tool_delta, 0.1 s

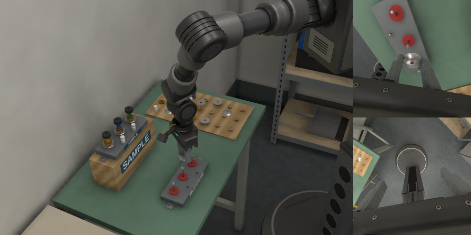R 556 647 1512, 0 100 0, 93 0 37, 110. L -26 1021 1025, 0 100 1, -46 0 89, 36. Base. Camera 1125, -3 64 77, 100 5 0

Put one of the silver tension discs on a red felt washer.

R500500500 L545468505500500499495 B500500500
